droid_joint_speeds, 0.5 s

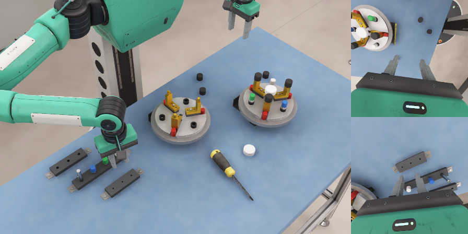R joints 76 75 -79 120 -95 89 -122, 470 -387 95, 1 0 -100, -23 -97 0, 30. L joints 121 50 -101 132 -67 86 -10, 395 180 246, 0 -1 -100, -100 0 0, 56. Torso joints 624. Base. Camera 1135 -741 1116, -50 43 -75, 66 75 0

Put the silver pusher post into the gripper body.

[-0.11, 0.58, 0.02, 0.09, 0.07, -0.16, -0.44, 0.73, 0.00, 0.00, 0.00, -0.01, 0.00, 0.00, 0.00, 0.49, 0.000, 0.000, 0.000, 0.000]
